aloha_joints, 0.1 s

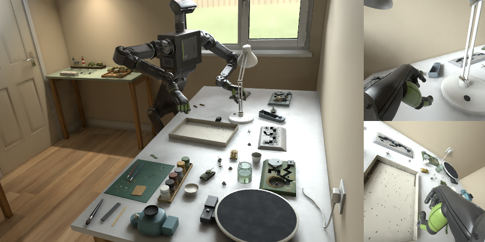R joints 27 97 -59 128 34 -42 73, 360 -402 903, -1 0 -100, 99 -17 -1, 12, tips 18 28 107, 17 66 108, 6 44 74, -10 40 66, -21 38 59. L joints 38 44 -93 116 -34 -75 130, 438 122 831, 54 -29 -79, -82 -37 -42, 26, tips 15 -18 125, 15 -74 126, 6 -43 74, -10 -40 66, -21 -40 59. Torso joints 463. Base. Camera 1417 -1579 1567, -62 67 -41, 76 65 -7
[0.661, 0.772, -1.624, 2.025, -0.585, -1.313, 2.274, 0.27, 0.015, -0.018, 0.125, 0.015, -0.074, 0.126, 0.006, -0.043, 0.074, -0.010, -0.040, 0.066, -0.021, -0.040, 0.059, 0.467, 1.690, -1.022, 2.234, 0.590, -0.738, 1.268, 0.13, 0.018, 0.028, 0.107, 0.017, 0.066, 0.108, 0.006, 0.044, 0.074, -0.010, 0.040, 0.066, -0.021, 0.038, 0.059, 0.463, 0.000, 0.000, 0.000]

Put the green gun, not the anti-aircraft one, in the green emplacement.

[0.718, 0.795, -1.611, 1.920, -0.530, -1.181, 2.318, 0.27, 0.015, -0.018, 0.125, 0.015, -0.070, 0.125, 0.006, -0.043, 0.075, -0.010, -0.040, 0.066, -0.021, -0.039, 0.059, 0.468, 1.691, -1.021, 2.235, 0.593, -0.739, 1.266, 0.13, 0.018, 0.028, 0.107, 0.017, 0.066, 0.108, 0.006, 0.044, 0.074, -0.010, 0.040, 0.065, -0.021, 0.038, 0.059, 0.462, 0.000, 0.000, 0.000]
